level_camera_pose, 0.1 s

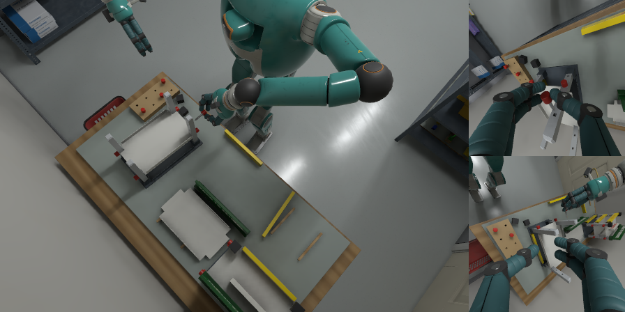R -257 776 621, 40 80 -45, 35 -59 -73, 23, tips 0 -21 145, 12 20 147, -12 20 147. L -77 915 481, -52 83 19, 28 37 -88, 7, tips 0 13 146, 12 -10 145, -12 -13 146. Base. Camera 1092, 1 94 34, 100 -1 0
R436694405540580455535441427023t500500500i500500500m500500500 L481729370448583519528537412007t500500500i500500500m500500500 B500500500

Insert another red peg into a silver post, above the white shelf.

L480729370447583518527537411000t500495498m500506498
